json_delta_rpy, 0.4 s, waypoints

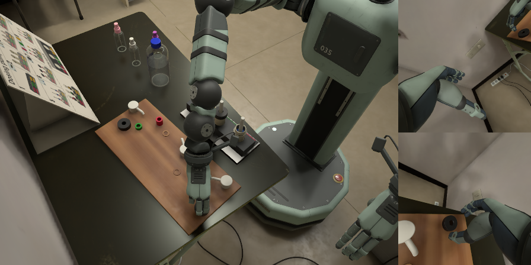R 614 -8 68, -1 -1 -100, 71 71 -1, 50, tips 13 8 105, 20 71 105, 6 71 106, -8 34 55. L 487 282 215, 0 0 -100, -100 0 0, 81, tips 13 10 103, 18 -89 104, 3 -89 105, -11 -90 102. Base. Camera 845 208 827, -39 -40 -83, -73 69 1

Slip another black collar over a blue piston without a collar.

{"right": {"position": {"x": 7.5, "y": 3.3, "z": -14.9}, "rotation": {"roll": 0.1, "pitch": -0.6, "yaw": -0.2}, "thumb": {"thumb_x": 0.0, "thumb_y": -0.1, "thumb_z": 0.0}, "index": {"index_x": 0.0, "index_y": 0.3, "index_z": 0.0}, "middle": {"middle_x": 0.0, "middle_y": 0.2, "middle_z": 0.0}, "ring": {"ring_x": 0.0, "ring_y": 0.0, "ring_z": 0.1}}, "left": {"position": {"x": -0.1, "y": -0.9, "z": 0.2}}, "base": {"forward": -0.1, "left": 0.2, "turn_left": 0.0}}
